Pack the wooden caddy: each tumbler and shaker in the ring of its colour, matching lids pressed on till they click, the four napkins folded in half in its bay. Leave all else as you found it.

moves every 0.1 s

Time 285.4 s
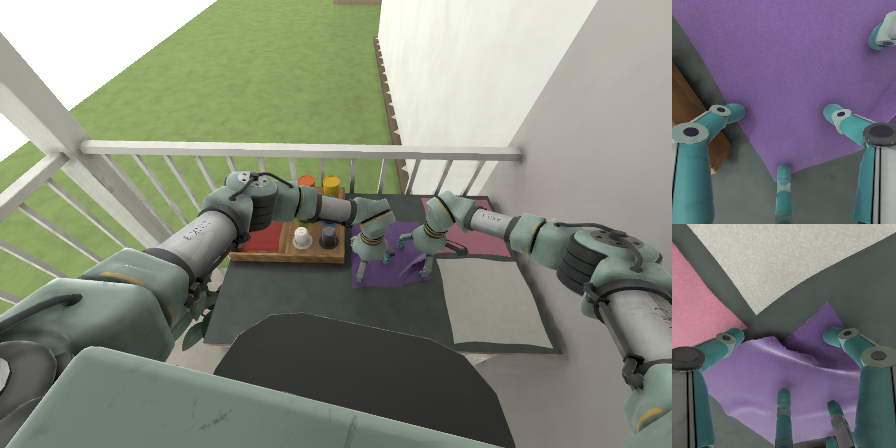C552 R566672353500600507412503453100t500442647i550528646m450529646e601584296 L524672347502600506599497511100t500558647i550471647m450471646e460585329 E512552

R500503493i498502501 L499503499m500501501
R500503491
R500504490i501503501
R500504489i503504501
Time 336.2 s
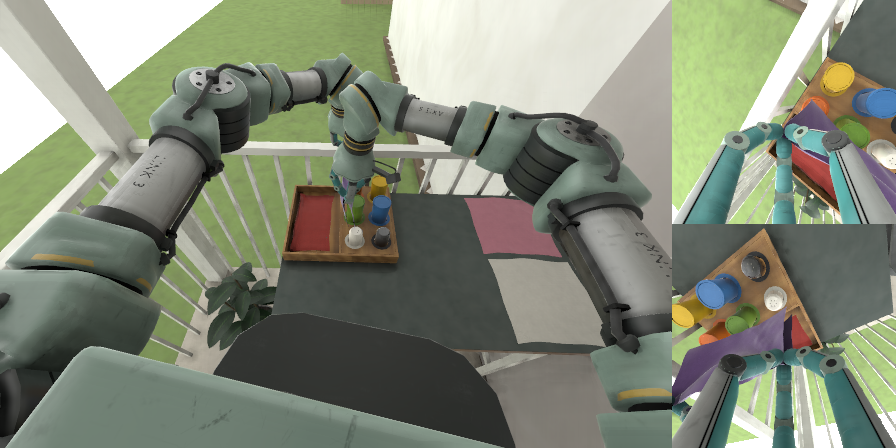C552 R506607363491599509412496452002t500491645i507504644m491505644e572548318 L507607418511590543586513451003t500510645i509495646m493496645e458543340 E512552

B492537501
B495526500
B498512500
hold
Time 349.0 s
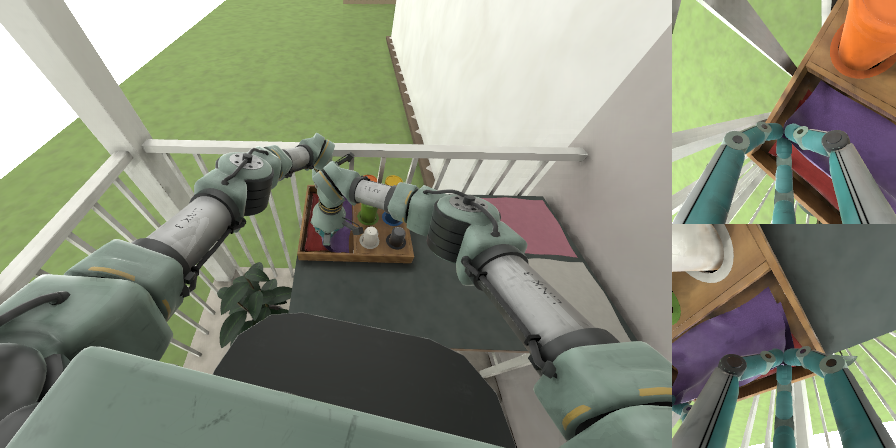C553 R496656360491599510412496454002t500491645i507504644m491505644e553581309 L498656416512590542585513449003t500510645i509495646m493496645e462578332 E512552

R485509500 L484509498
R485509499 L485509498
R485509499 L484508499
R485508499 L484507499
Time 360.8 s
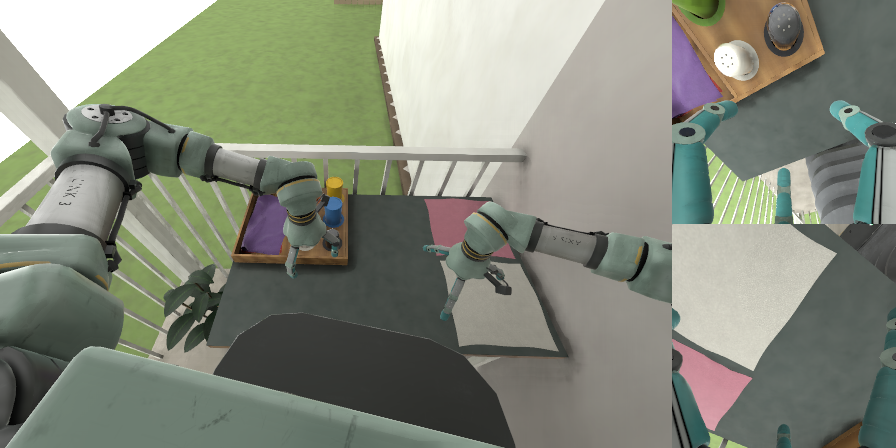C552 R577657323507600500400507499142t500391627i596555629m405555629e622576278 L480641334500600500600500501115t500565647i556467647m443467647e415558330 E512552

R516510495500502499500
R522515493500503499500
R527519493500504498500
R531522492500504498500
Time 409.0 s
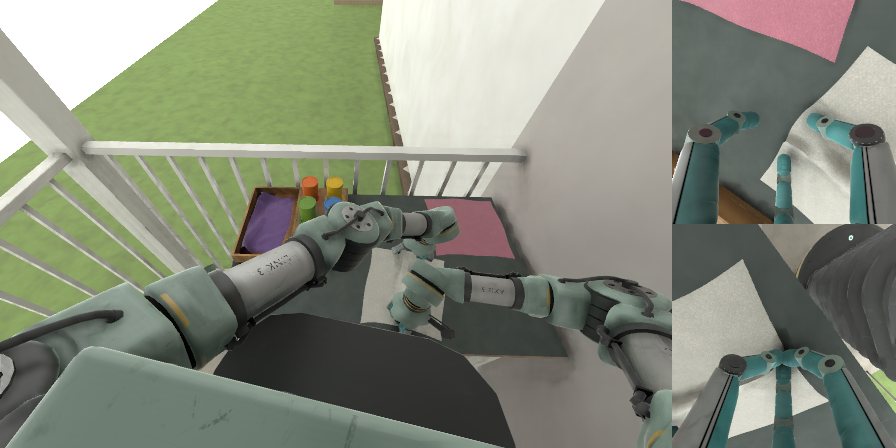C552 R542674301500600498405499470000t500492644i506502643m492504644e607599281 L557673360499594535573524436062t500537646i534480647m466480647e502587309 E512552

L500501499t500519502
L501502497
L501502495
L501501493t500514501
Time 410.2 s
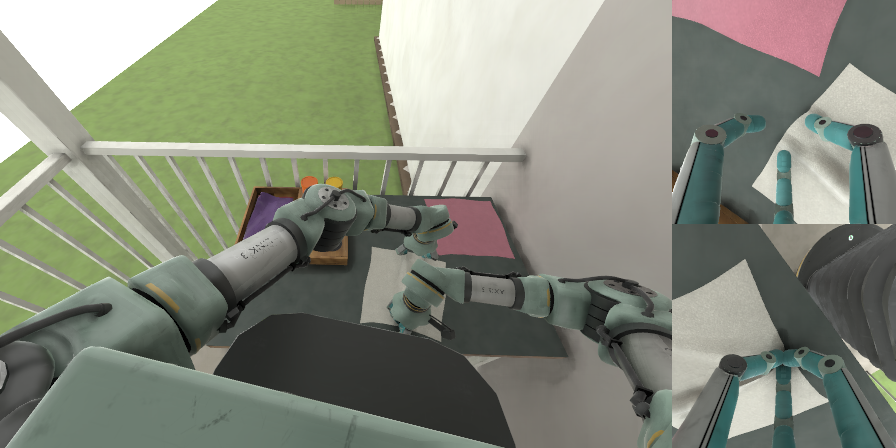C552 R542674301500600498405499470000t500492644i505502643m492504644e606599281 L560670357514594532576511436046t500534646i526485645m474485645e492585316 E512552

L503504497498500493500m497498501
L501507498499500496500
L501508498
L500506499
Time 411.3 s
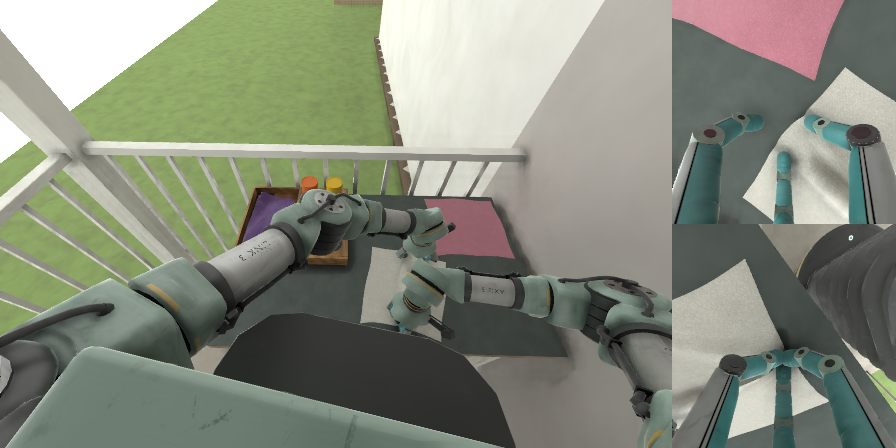C552 R542674301500600498405499470000t500492644i505502643m492504644e606599281 L561673357518593531576507436053t500534646i530483646m470483646e491587316 E512552

L499503500
hold
Lm498500501
Lm498499501
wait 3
L498503500
L497503500m497499502
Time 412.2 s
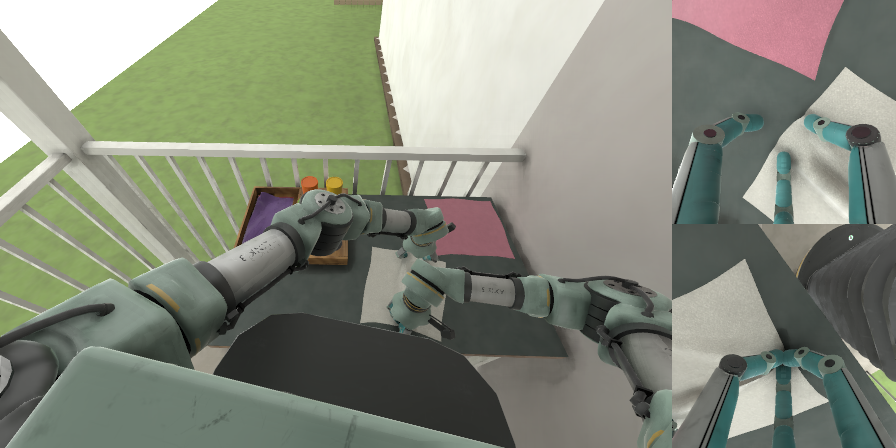C552 R542674301500600498405499470000t500492644i505502643m492504644e606599281 L561673357517594531576507436053t500534646i530483646m471483646e491588316 E512552

L496502500
L494502501
L493503501
L492503502m495497502
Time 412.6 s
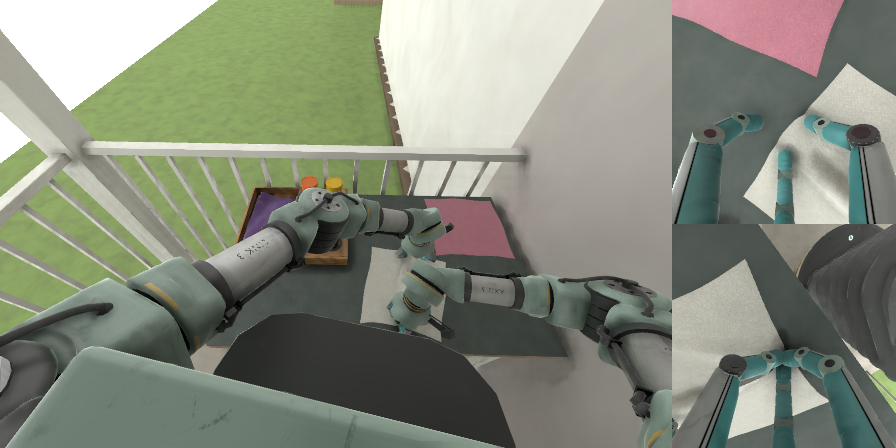C552 R542675301500600498405499470000t500492644i505502643m492504644e606599281 L560673357518593531576507436051t500534646i530483646m472486646e489587317 E512552

L491502502m494495502
L490502502m492494502
L490503502m491492502
L490503501
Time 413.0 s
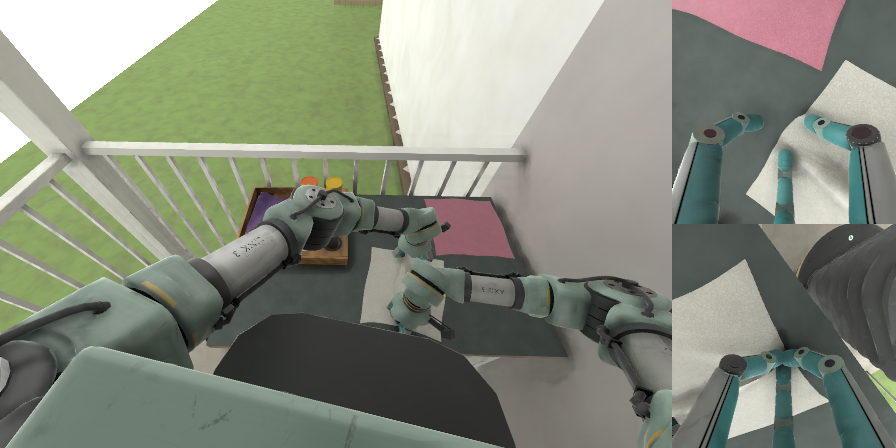C552 R542674301500600498405499470000t500492644i505502643m492504644e606599281 L558673357518593531576507436050t500534646i530483646m473486646e487587319 E512552

L491503501m490491502
L491503502m489491503
L492503501m488491503
L493503501m488490503
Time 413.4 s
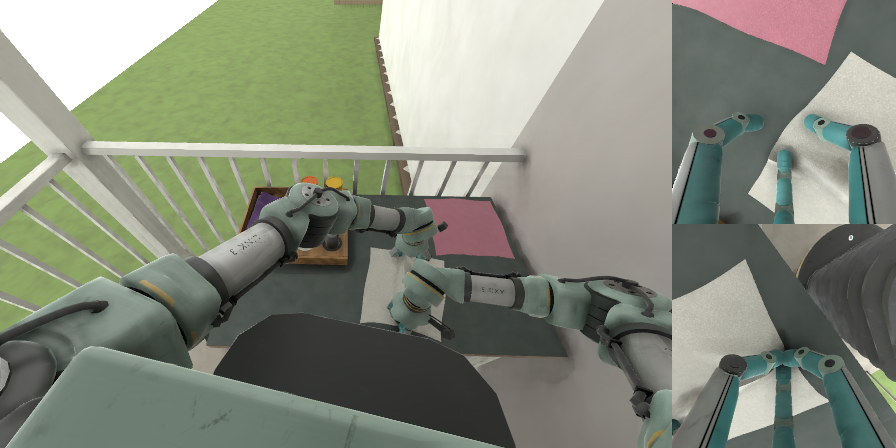C552 R542674301500600498405499470000t500492644i505502643m492504644e606599281 L556673358518593531576507436051t500534646i530483646m473485646e485587320 E512552

Lm487490503
Lm486490503
Lm485489503
hold
Lm484489503
Lm484489503
hold
Lm483489502
Lm483488502
hold
L496504500m483489502
L497504500m483489503
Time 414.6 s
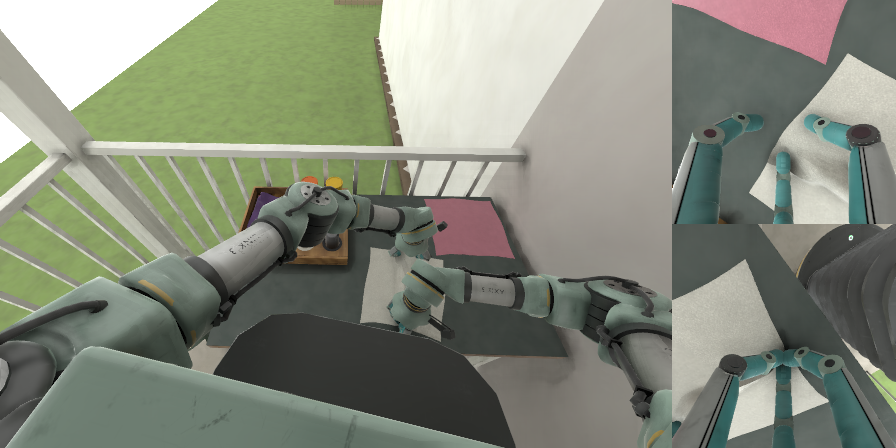C552 R542675301500600498405499470000t500492644i505502643m492504644e606599281 L556673358518593531576507436053t500534646i530483646m471482646e485587320 E512552

L498504500
L499504499m483490503
L500504499
L501504499m484492502
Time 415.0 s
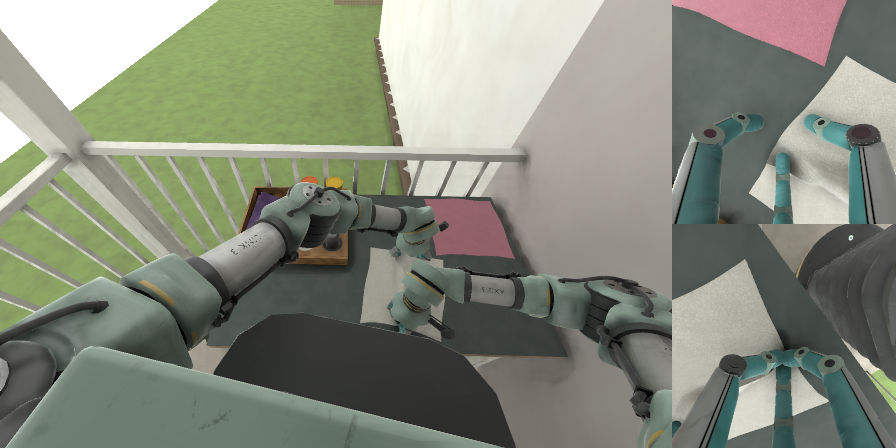C552 R542674301500600498405499470000t500492644i505502643m492504644e606599281 L556672358518593531576507436055t500534646i530483646m469480647e486587320 E512552

L502504499
L503504498m486494502
L503504498m487496502
L503504498m488498502
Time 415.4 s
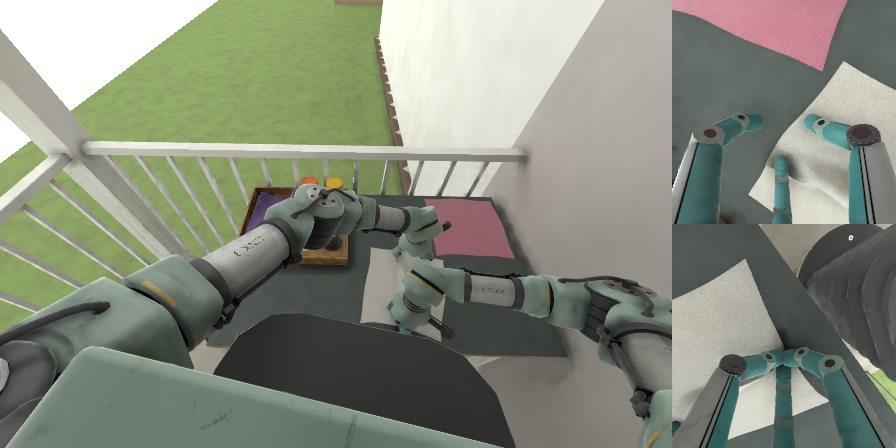C552 R542675301500600498405499470000t500492644i505502643m492504644e606599281 L558672358517593531576507436058t500534646i530483646m466477647e488587319 E512552

L503504497m490500502
L504504497m492502502
L504504497m494504501
L505504496m496506501
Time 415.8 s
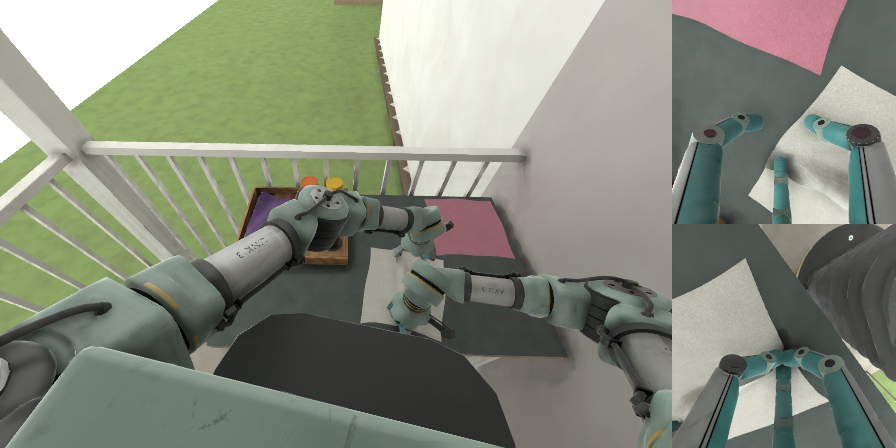C552 R542674301500600498405499470000t500492644i505502643m492504644e606599281 L559672358517593531576508436061t500534646i530483646m463473648e490586318 E512552

L506504496m498508500
L507504495m500510500
L507503495m503512500
L506503496m504514500
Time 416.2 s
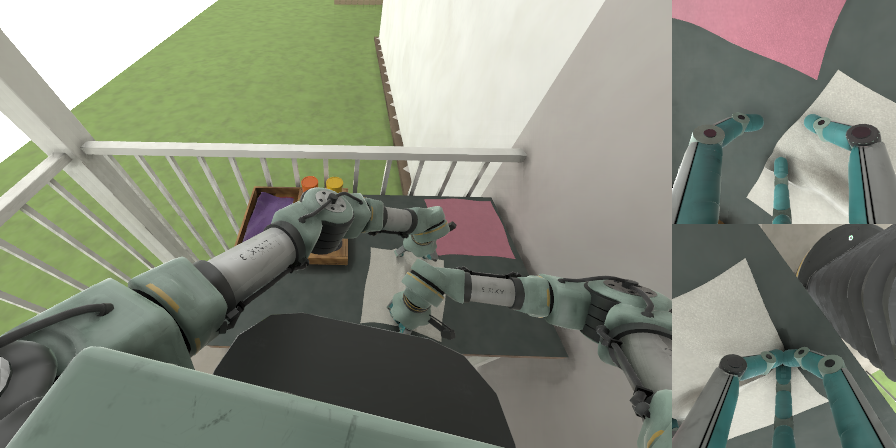C552 R542675301500600498405499470000t500492644i505502643m492504644e607599281 L561672357517594531576508436060t500534646i530483646m463475648e492587316 E512552

L504503497m504514499
Lm503512499
L502502498m503509499
hold
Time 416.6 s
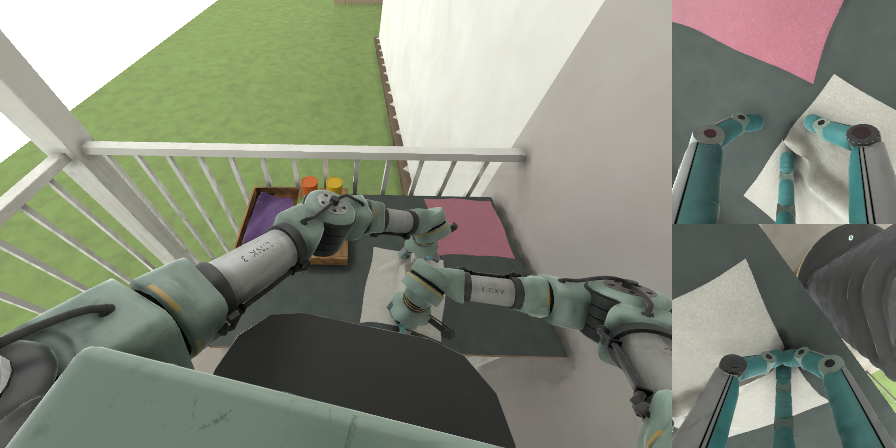C552 R542674301500600498405499470000t500492644i505502643m492504644e606599281 L562672357517593531576507436053t500534646i530483646m468487647e492587315 E512552

hold
hold
L499498499
L498497500500500498500t500503501i503499501m497500500
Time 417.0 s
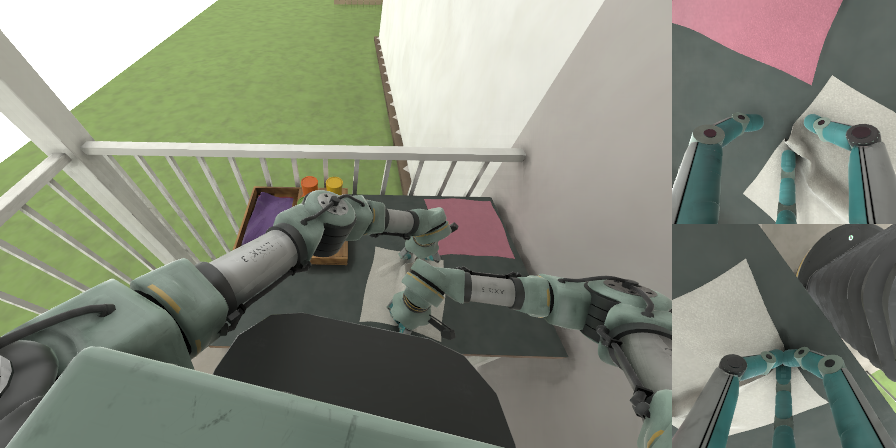C552 R542674301500600498405499470000t500492644i505502643m492504644e606599281 L562672356518593531576507436052t500534646i530483646m469489647e492587315 E512552

L497495501501500499500m498495500
L497495501501500501500t500504500i503498500m498492500
L497496500t500504500i503498500m498492500
L497496500500500503500
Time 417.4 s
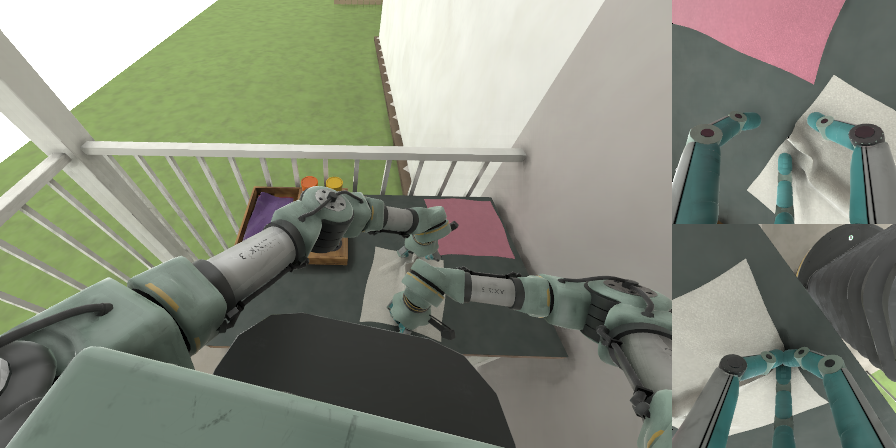C552 R542674301500600498405499470000t500492644i505502643m492504644e606599281 L562671357517593532576508436061t500539647i533481647m467482647e491586316 E512552

L497497501500500503500t500504500i504498500m496496500
L498497501501500503500
L498498501501500503500t500505500i505497500m495497500
L498498501501500503500t500503500i503498500
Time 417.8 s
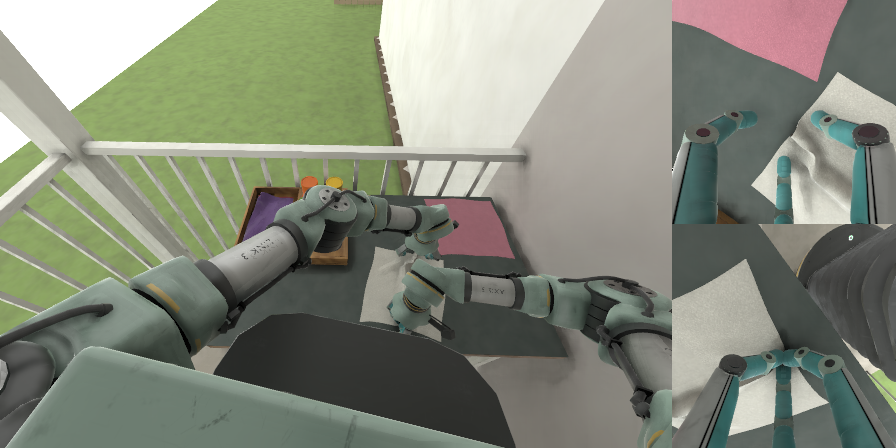C552 R542674301500600498405499470000t500492644i505502643m492504644e606599281 L561670357514594532576511436071t500544647i537478647m463479647e493585316 E512552

L498499501501500503500t500504500i504498500m496498500
Lm497498500
Li502499500
hold
hold
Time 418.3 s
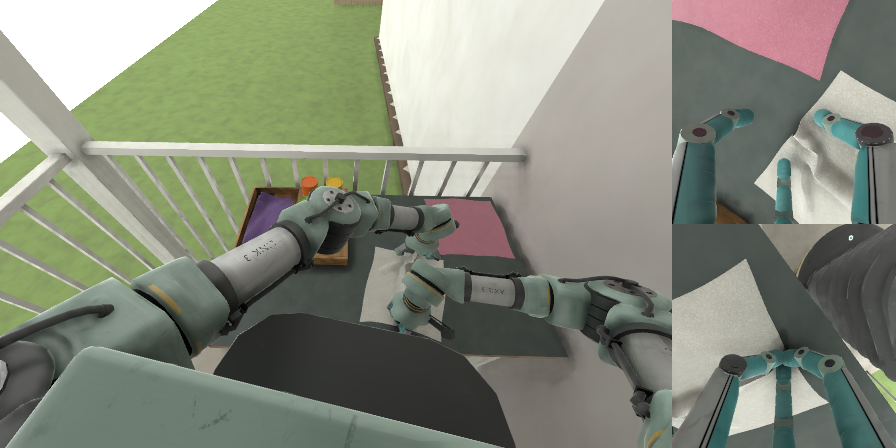C552 R542675301500600498405499470000t500492644i505502643m492504644e606599281 L560670358512594533575513436077t500546647i540477647m459477647e494585315 E512552

hold
L499501499
L499502499500500498500
L498503499499500497500
L498503500499500496500
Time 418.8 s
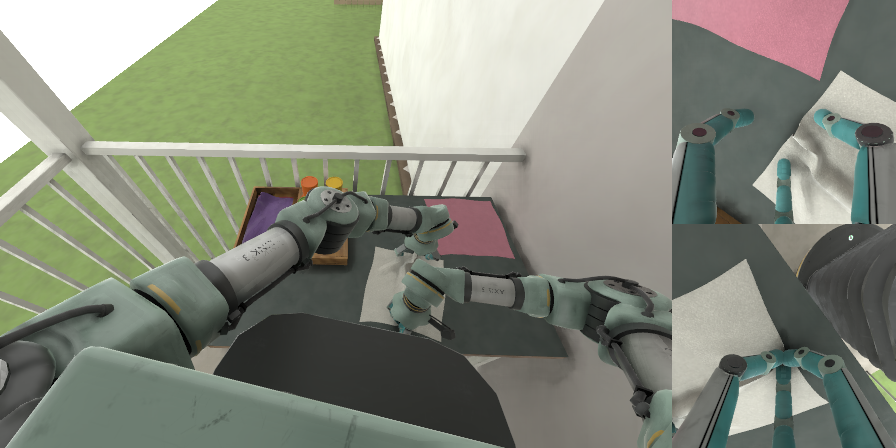C552 R542675301500600498405499470000t500492644i505502643m492504644e606599281 L560671358514594532576511436077t500547647i540477647m459476647e493585316 E512552

L499503500499500496500
L499502499499500496500
L499502499
hold
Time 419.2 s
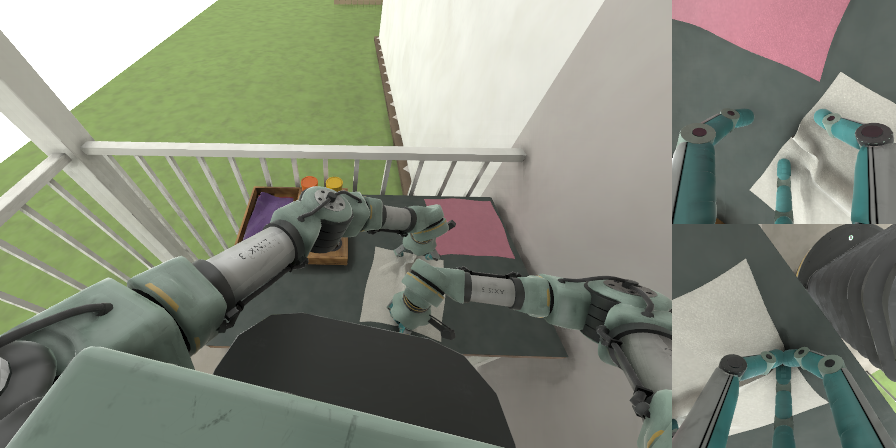C552 R542675301500600498405499470000t500492644i505502643m492504644e606599281 L560671358517593531576508436077t500547647i540477647m459476647e491586317 E512552

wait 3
L499501499
L499502499
L499503499
L499504499
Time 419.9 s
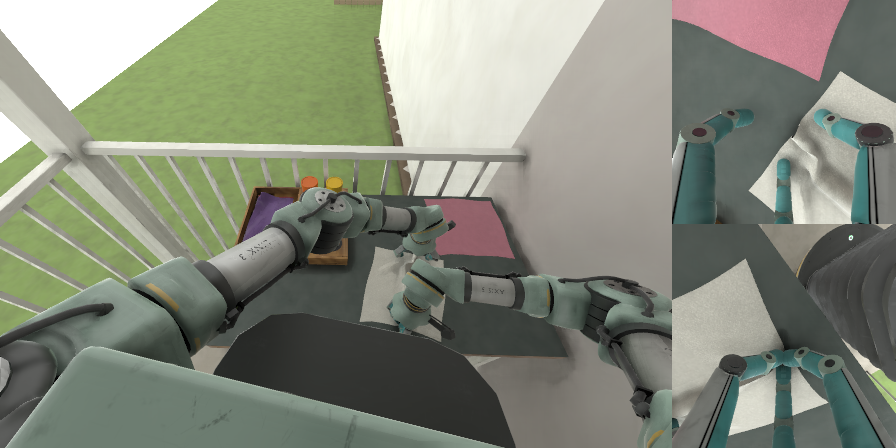C552 R542674301500600498405499470000t500492644i505502643m492504644e606599281 L560672358517593531576508436077t500547647i540477647m460476646e491587316 E512552

L499505500
L499504500
L499503500
L498503500m498500501
